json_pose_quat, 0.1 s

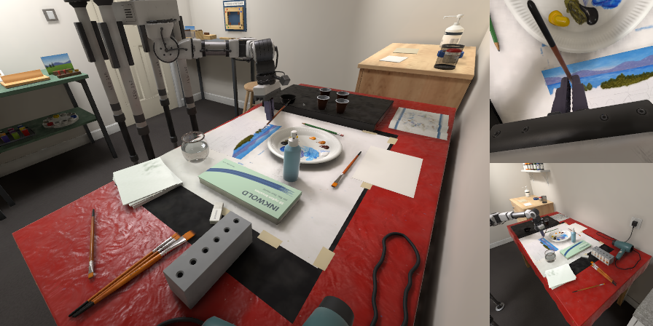R 772 35 64, 15 0 -99, 8 -100 2, 5. Base. Camera 1239 -641 417, -55 61 -56, 76 64 -4
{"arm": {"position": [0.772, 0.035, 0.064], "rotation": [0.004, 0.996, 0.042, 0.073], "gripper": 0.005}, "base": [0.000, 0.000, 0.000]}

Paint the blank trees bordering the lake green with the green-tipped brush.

{"arm": {"position": [0.765, 0.034, 0.072], "rotation": [0.004, 0.996, 0.043, 0.074], "gripper": 0.000}}
